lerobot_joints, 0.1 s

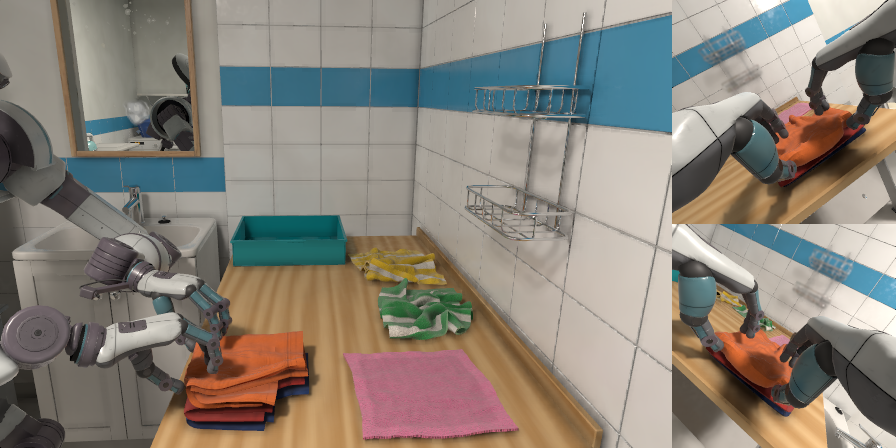R joints 13 55 -4 140 -161 40 -141, 572 -235 76, 47 22 -86, 82 24 51, 46, tips 21 25 153, 29 91 155, 6 91 155. L joints 67 28 -73 133 -14 -80 68, 574 -110 77, 47 -22 -86, -83 23 -51, 45, tips 22 -25 153, 30 -91 155, 6 -91 154. Torso joints 412. Base. Camera 732 -986 543, 11 96 -26, 99 -12 1
{"right_j1.pos": 13.2, "right_j2.pos": 55.5, "right_j3.pos": -4.4, "right_j4.pos": 139.8, "right_j5.pos": -161.4, "right_j6.pos": 39.8, "right_j7.pos": -140.6, "right_grip.pos": 38, "right_thumb_x.pos": 21.4, "right_thumb_y.pos": 25.0, "right_thumb_z.pos": 152.9, "right_index_x.pos": 29.4, "right_index_y.pos": 91.1, "right_index_z.pos": 154.7, "right_middle_x.pos": 5.9, "right_middle_y.pos": 90.9, "right_middle_z.pos": 154.7, "left_j1.pos": 67.3, "left_j2.pos": 28.3, "left_j3.pos": -72.9, "left_j4.pos": 133.5, "left_j5.pos": -13.8, "left_j6.pos": -80.4, "left_j7.pos": 67.9, "left_grip.pos": 38, "left_thumb_x.pos": 21.5, "left_thumb_y.pos": -25.2, "left_thumb_z.pos": 153.0, "left_index_x.pos": 29.7, "left_index_y.pos": -90.8, "left_index_z.pos": 154.7, "left_middle_x.pos": 5.7, "left_middle_y.pos": -90.7, "left_middle_z.pos": 154.1, "t1.pos": 411.8, "forward.pos": 0.0, "left.pos": 0.0, "turn_left.pos": 0.0}

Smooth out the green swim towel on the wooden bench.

{"right_j1.pos": 12.7, "right_j2.pos": 56.5, "right_j3.pos": -3.5, "right_j4.pos": 140.9, "right_j5.pos": -160.5, "right_j6.pos": 40.9, "right_j7.pos": -140.1, "right_grip.pos": 39, "right_thumb_x.pos": 21.2, "right_thumb_y.pos": 24.6, "right_thumb_z.pos": 153.2, "right_index_x.pos": 29.0, "right_index_y.pos": 91.2, "right_index_z.pos": 154.5, "right_middle_x.pos": 6.0, "right_middle_y.pos": 91.6, "right_middle_z.pos": 154.6, "left_j1.pos": 67.5, "left_j2.pos": 28.0, "left_j3.pos": -72.4, "left_j4.pos": 134.6, "left_j5.pos": -12.5, "left_j6.pos": -82.0, "left_j7.pos": 67.3, "left_grip.pos": 38, "left_thumb_x.pos": 21.6, "left_thumb_y.pos": -24.6, "left_thumb_z.pos": 153.0, "left_index_x.pos": 29.9, "left_index_y.pos": -91.2, "left_index_z.pos": 154.3, "left_middle_x.pos": 5.7, "left_middle_y.pos": -90.9, "left_middle_z.pos": 154.6, "t1.pos": 411.9, "forward.pos": 0.0, "left.pos": 0.1, "turn_left.pos": 0.0}
